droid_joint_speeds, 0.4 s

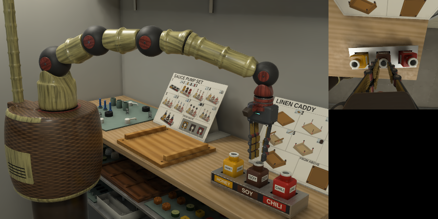R joints 78 65 12 30 0 72 -66, 208 -824 156, 0 1 -100, -21 -98 -1, 26. Torso joints 341. Base. Camera -969 -1260 664, 78 56 -28, 58 -82 0

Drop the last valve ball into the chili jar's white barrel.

[-0.17, -0.72, 0.43, 0.65, 0.00, -0.36, 0.16, 0.80, 0.000, 0.000, 0.000, 0.000]
